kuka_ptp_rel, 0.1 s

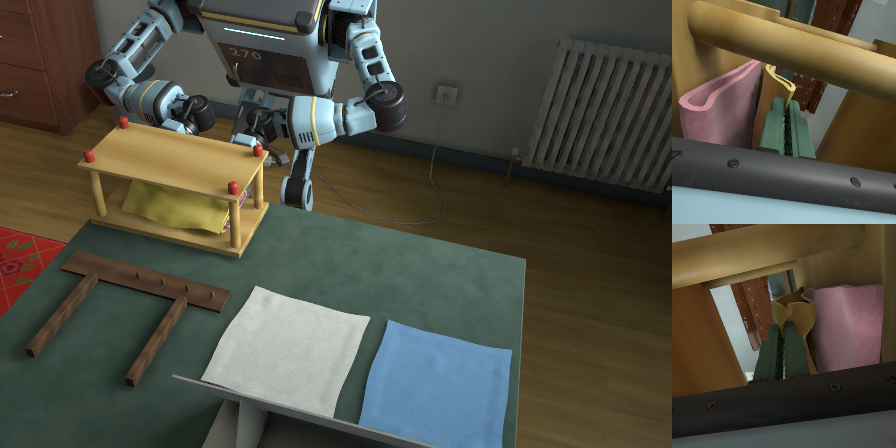R joints 99 22 -81 105 -11 -91 -7, 655 -86 77, 95 -17 -24, -24 1 -97, 4. L joints 116 33 -101 111 -2 -75 10, 658 108 79, 97 -5 -24, 24 1 97, 4. Torso joints 262. Base. Camera 1749 579 981, -75 -15 -65, -25 97 7

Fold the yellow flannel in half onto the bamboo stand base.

R: PTP_REL {A1 0.01, A2 -0.06, A3 0.39, A4 0.32, A5 1.36, A6 -0.54, A7 -0.88}
R: GRIP(0.0)
L: PTP_REL {A1 0.19, A2 0.23, A3 0.35, A4 0.46, A5 1.82, A6 0.15, A7 -0.63}
L: GRIP(0.0)
